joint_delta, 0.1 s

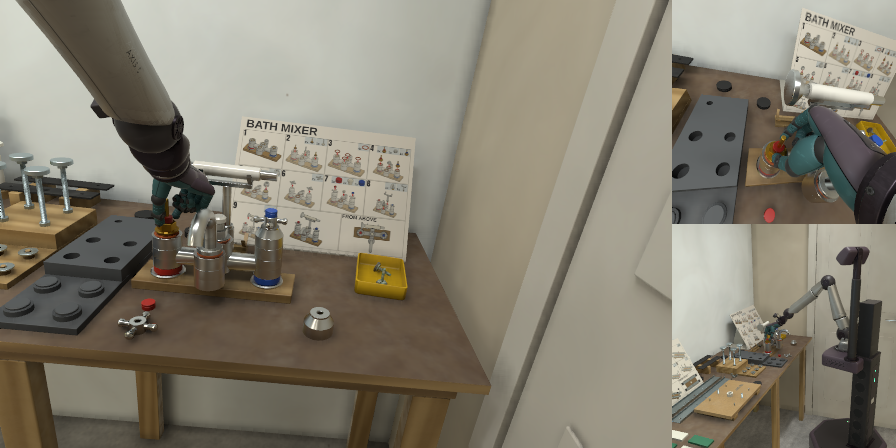R joints 2 24 16 107 -3 6 25, 589 158 130, 7 35 -93, 100 -9 4, 11, tips 15 28 125, 15 65 125, 7 43 74, -10 40 66, -21 39 59. Torso joints 604. Base. Camera 35 -284 407, 90 23 -36, 29 -95 12

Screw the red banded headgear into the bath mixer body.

R500500499500500500500498t500499500i500495500m500500500r500500500l500500500 B500500500
